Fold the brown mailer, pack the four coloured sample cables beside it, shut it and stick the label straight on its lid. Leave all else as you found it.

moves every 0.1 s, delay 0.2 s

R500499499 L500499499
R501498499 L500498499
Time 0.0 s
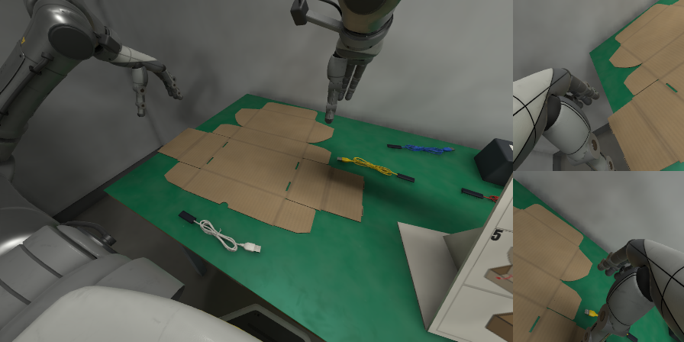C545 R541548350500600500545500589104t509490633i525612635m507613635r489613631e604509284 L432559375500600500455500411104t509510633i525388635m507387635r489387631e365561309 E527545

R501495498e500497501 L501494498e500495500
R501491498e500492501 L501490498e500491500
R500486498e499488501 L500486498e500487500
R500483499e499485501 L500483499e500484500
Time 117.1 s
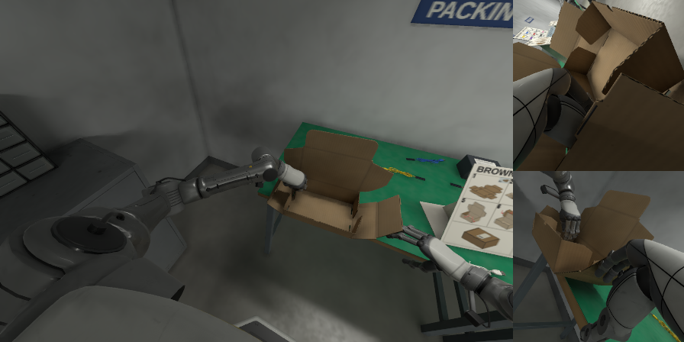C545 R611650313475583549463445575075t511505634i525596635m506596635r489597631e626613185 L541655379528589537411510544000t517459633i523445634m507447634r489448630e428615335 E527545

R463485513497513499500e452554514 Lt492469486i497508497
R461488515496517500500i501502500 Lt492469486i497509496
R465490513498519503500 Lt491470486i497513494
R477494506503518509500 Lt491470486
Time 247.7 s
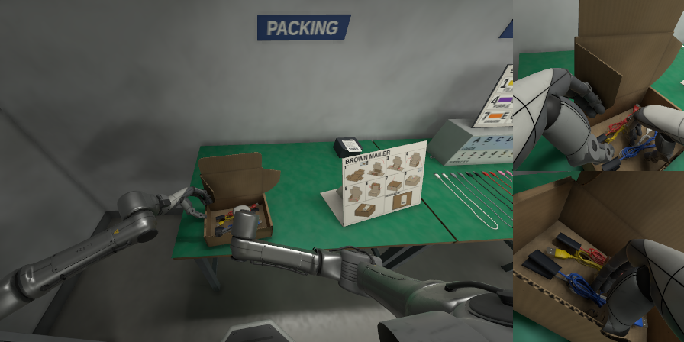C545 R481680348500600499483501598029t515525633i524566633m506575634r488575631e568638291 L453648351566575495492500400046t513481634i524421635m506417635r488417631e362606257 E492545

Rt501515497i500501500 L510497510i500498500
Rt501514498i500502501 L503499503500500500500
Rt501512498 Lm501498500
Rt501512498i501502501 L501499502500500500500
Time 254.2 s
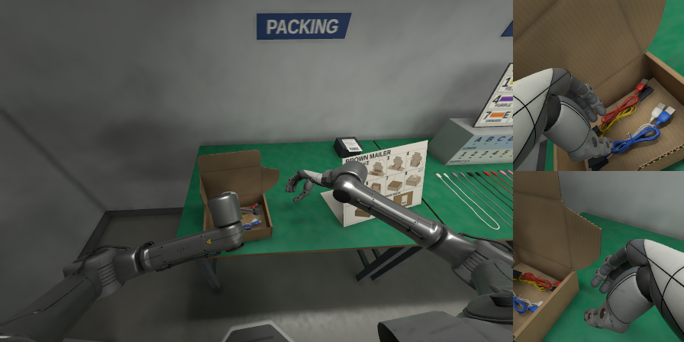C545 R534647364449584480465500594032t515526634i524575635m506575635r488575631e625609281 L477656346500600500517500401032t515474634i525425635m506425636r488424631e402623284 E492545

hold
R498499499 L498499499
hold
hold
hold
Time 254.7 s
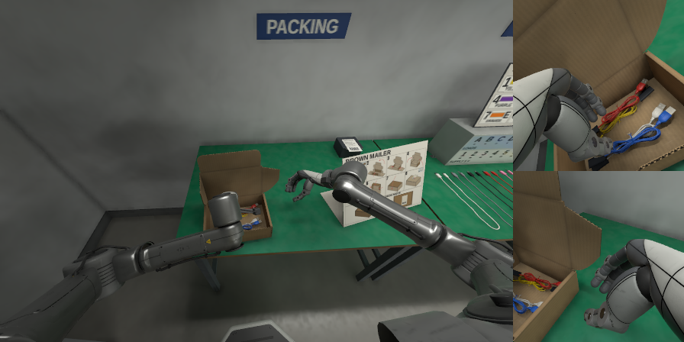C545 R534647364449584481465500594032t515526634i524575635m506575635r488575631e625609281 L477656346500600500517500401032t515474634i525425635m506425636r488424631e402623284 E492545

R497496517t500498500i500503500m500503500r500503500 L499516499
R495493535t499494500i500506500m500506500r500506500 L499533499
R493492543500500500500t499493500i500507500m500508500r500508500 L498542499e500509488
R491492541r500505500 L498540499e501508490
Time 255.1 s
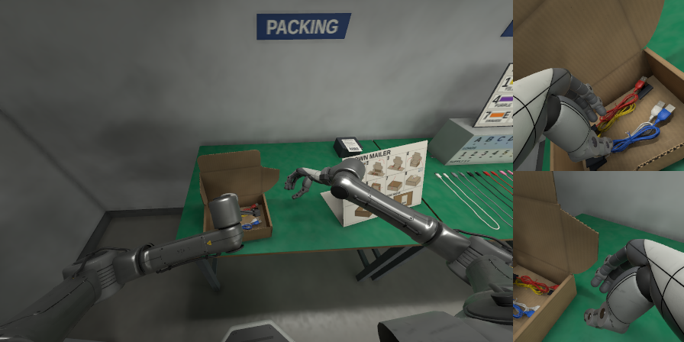C545 R533646369449584481465500594035t514525634i524577635m506576635r488577632e624609284 L477660346500600500517500401033t515474634i525425635m506425636r488424631e402624284 E492545

R482494529 L499536498e502508491
R472497515 L500530498e503507492
R465499502 L499522498e503504494
R467501494 L499515498
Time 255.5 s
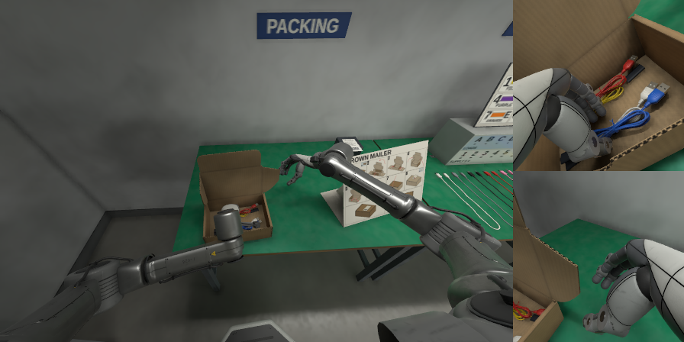C545 R527643384449584480464501593047t513519634i524582635m506583635r488583632e616607297 L477677346500600500517500401033t515474634i525425635m506425636r488424631e403628278 E492545

R484506482500499501500 L499511498
R504510475499498503500
R515511471499498504500 Li500501500
R515510470499498504500 L499511498
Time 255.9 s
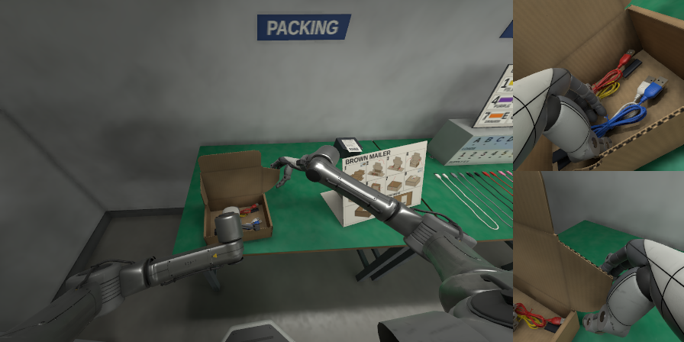C545 R518645380449583480463500593047t513519634i524582635m506583635r488583632e610612300 L478680347501600500517500401033t515474634i525425635m506425635r488424631e404629278 E492545

R506508468497496505500
R496506468496494507500i500499500 Lt500499500
R486504470497494506500
R478503474497495505500i501497500
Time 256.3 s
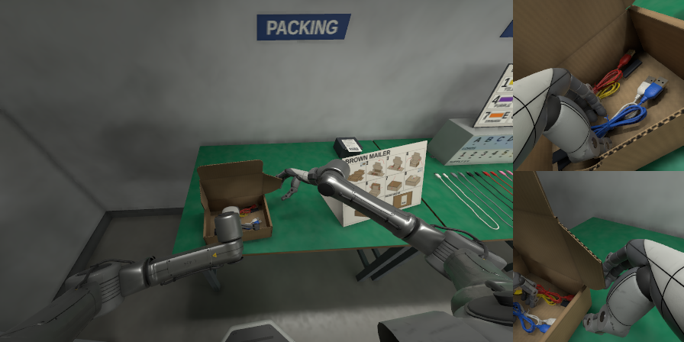C545 R522649367444579475459500591049t513519634i524585635m506583635r488583632e617613290 L477680347500600500517500401033t514474634i525425635m506425635r488424631e403629278 E492545

R470500481498498502500 Li500500501
R466498489500501500500i502495500 Lt500497500
R464496499500504499500 Lt500492499i500503500m500501500
R465493508500506499500 Lt501492499
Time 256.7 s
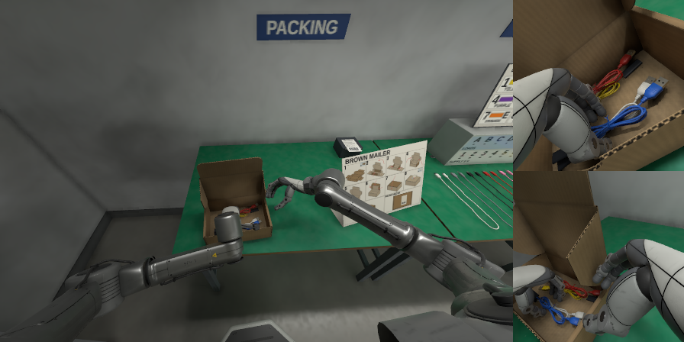C545 R512650358441575471456500590048t513519634i524582635m506583635r488583632e616617286 L477680347500600500517500401033t514475634i525426635m506426635r488424631e403629278 E492545

R466491512501506499500i501502500 Lt500493499
R468491514501505499500i500502500 Lt500495499i500502499
R473492513501504499500i499502500m501502500
R479493512 Lt500496500i500502500
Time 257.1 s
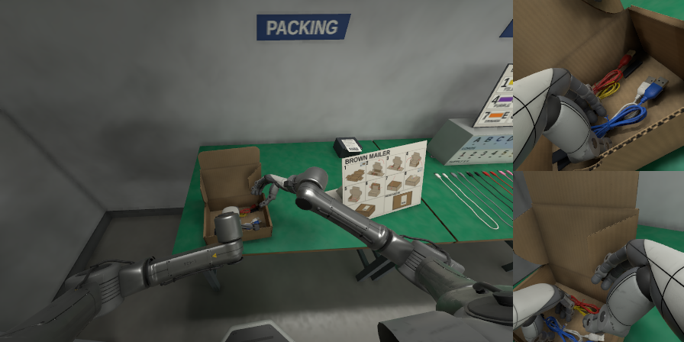C545 R499647361440576476463500593046t513519634i526581635m506581635r488583632e604625289 L477680347501600500517500401032t515474634i525426635m506426635r488424631e403629278 E492545

R483495510m501502500 Lt500494500i500503500
R486495509500501499500 Lt501490499i499505500m500501500
R491497506m501503500 Lt501491498
R496499503500500500500 Lt500493499i500504499
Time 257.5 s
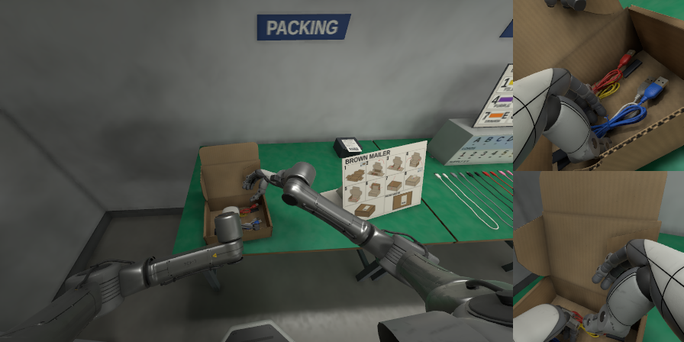C545 R491645366439576478466500594047t513519634i525582635m507582635r488583632e595627294 L477680347501600500517500401032t515474634i525425635m506427635r488424631e404629278 E492545

Rm500503500 Lt500495499i500503499m500499500
Rm500503500 Lt499500500i500501500
Li500501500
hold
Rm500503500
Li500502500
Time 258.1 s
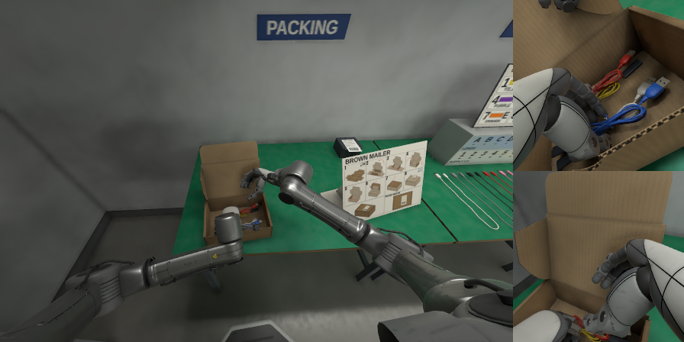C545 R489644366439576479467500594048t513519634i525582635m507583635r488583632e593627295 L477680347501600501517501401027t515469633i525426635m506427634r488424631e404629278 E492545

Lt499499500
R501500500
R510503495500499500500m499502500
R521506489500497500500
R527508486500497500500
R528508486499496500500
R528508487499495501500
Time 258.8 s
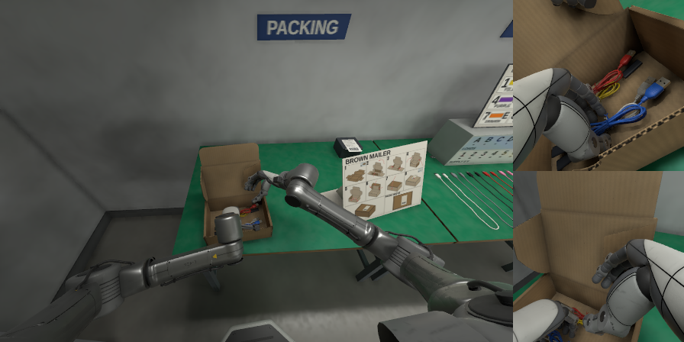C545 R495646363440577477464499593048t513519634i525582635m506584635r488583632e597627293 L477680347501600501517501401027t515469633i525426635m506427634r488424631e404629278 E492545

R528507489499494501500m500500501
R530505494499494501500
R531501499499494501500m501499500
R531500503499495501500
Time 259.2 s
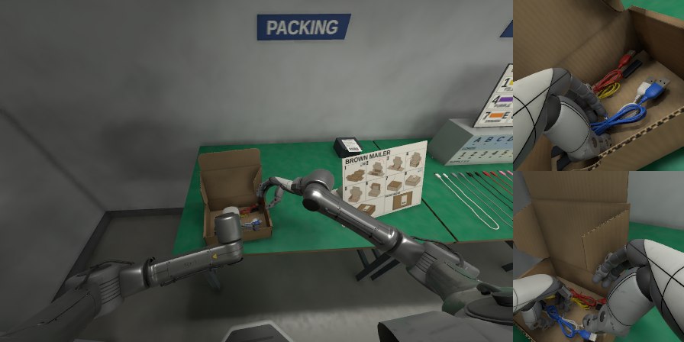C545 R507649358441576473458500591049t513519634i525582635m506585636r488583632e609622287 L477680347501600501517501401027t515469633i525426635m506427634r488424631e404629278 E492545

R528500506499496500500m500499499
R518500505
hold
R499499500500500500500
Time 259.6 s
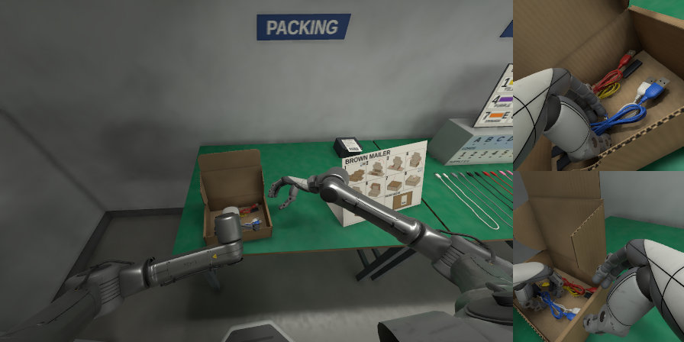C545 R519650359442575468452500588048t513519634i525582635m506583635r488583632e619613287 L477680347501600501517501401027t515469633i525426635m506427634r488424631e403629278 E492545

hold
R499497499501501499500t500502500i500498500m500499500r500498500 L499509497
R500483498506504495500t501504500i500496500m500496500r500495500 L498500497
R501466497511507491500i500496500r500496500 L497488497
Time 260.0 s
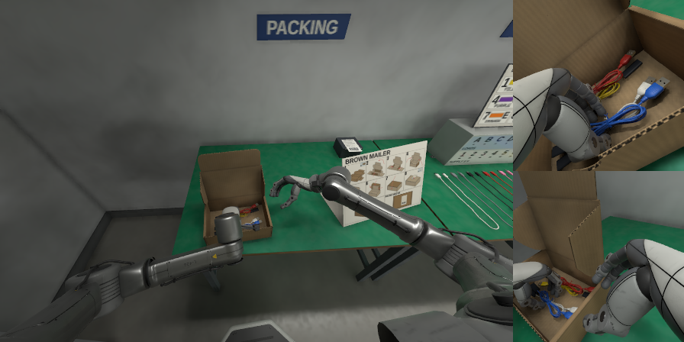C545 R520649359442575468452500588048t513519634i525582635m506583635r488583632e620612287 L477680347501600501517501401027t515469633i525426635m506427634r488424631e404629278 E492545

R501457495513509489500i500499500m501500500 L497472496500502501500t499505502i500500501m500498501
R501456494514510489500t500507499i500496499m500499500 L497459494500503500500i500498501e490488511
R500457494514510489500t500500499i500499500m500501500 L497453493500504500500t499504501e488485513
R500457496514510489500t500504499i500497500m500498500 L495451491500506499500e486484511
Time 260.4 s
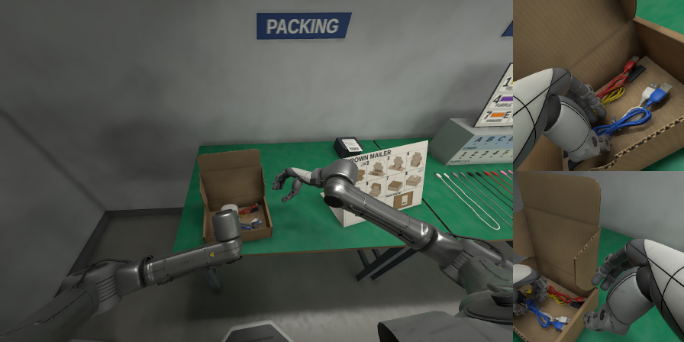C545 R521636358450585487461492592041t514523634i525579635m507581635r488579632e621612283 L476672345500600501515501401029t515471634i525426635m506426635r488424631e402628277 E492545

R500458497514510488500t500498500i500501500m500498500 L484458484499509496500
R500469497511507491500t500498501i500501500 L481475484499508496500
R498485497505503496500 L488490490
hold
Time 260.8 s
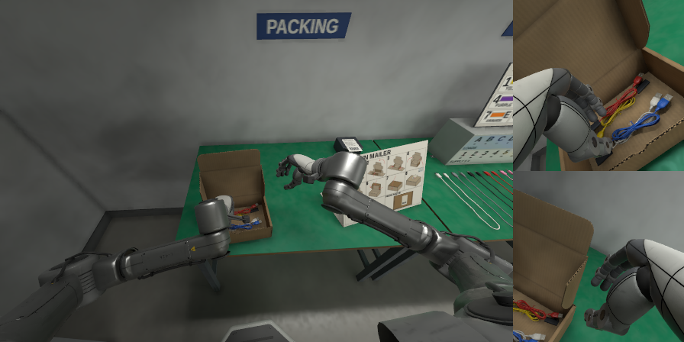C545 R522618358464593511473478594036t514525633i525577635m507579635r488579632e618613287 L472654341504600500506500400032t515474634i525425636m506425636r488424631e394622280 E492545

hold
R501500500
hold
L499499499
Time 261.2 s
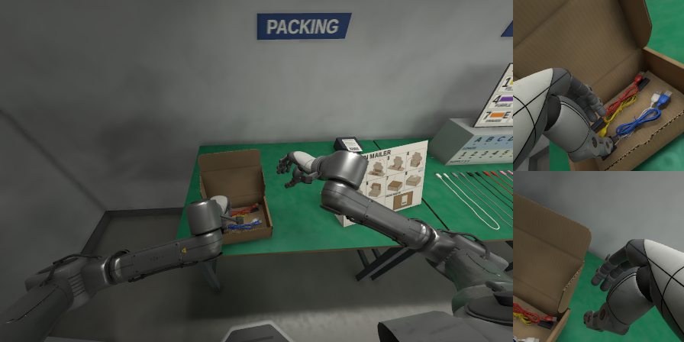C545 R522617358466593514474477594039t514523634i525578635m506578635r488579632e617613288 L471653340504600500504500400032t515474634i525425636m506425636r488424631e390620278 E492545

R499498498 L499499498
R500494498502501499500 L496496496500501499500
R501489498504503497500 L491492492500503497500
R500490498 L477489484500506493500
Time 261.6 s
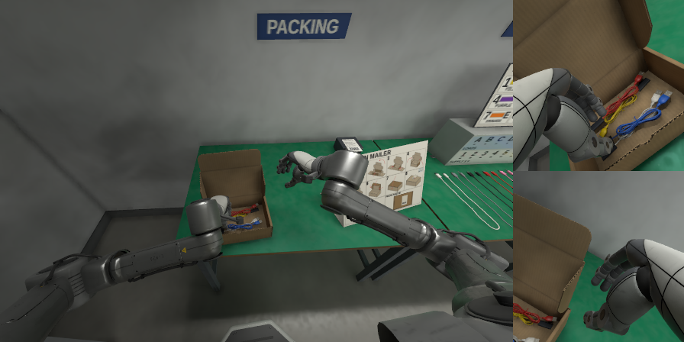C545 R522616358466593514474476594039t514523634i525578635m506578635r488579632e618613289 L471653339505600500504500400032t515474634i525425636m506425636r488424631e390620278 E492545

L464488477500509489500
L453489477499511486500e437467448
L449492483498511483500e437455445
L447495490498510481500e444446448
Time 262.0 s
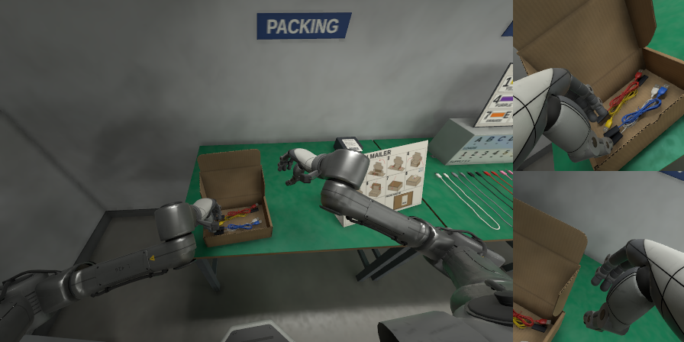C545 R523613358468593518475474593039t514523634i525578635m506578635r488579632e617613290 L460649332516599499493500400032t515474634i525425636m506425636r488424631e377616267 E492545

L449496494498508481500
L465496497498505487500
L485498500
hold
